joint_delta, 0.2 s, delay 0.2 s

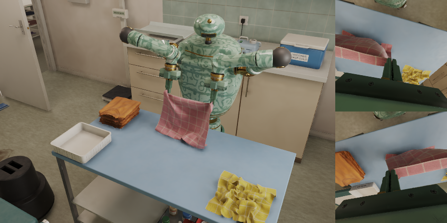R joints 134 36 -103 140 -108 91 -106, 343 -119 237, 26 1 -97, -1 100 1, 2. L joints 138 42 -109 143 -106 89 -109, 342 150 237, 25 0 -97, -1 100 0, 2. Torso joints 297. Base. Camera 1613 611 1001, -74 -43 -52, -49 87 -2

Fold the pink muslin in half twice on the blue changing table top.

R583511550467551552436501 L595508540468560544438501 B500500500
